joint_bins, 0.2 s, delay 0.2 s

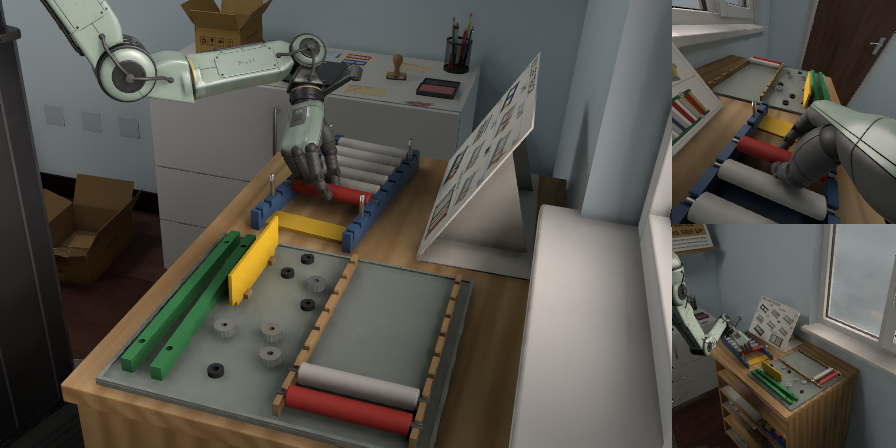R joints -56 20 75 -43 -106 137, 500 329 46, 41 6 -91, 16 -99 0, 10, tips 19 36 148, 21 76 150, 8 54 76, -14 52 67. Torso joints 758. Base. Camera 1153 -718 668, -45 74 -49, 84 54 4

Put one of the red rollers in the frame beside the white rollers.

128 128 127 128 128 128 26 128 126 128 128 130 128 128 128 128 128 128 128 128 128 128 128
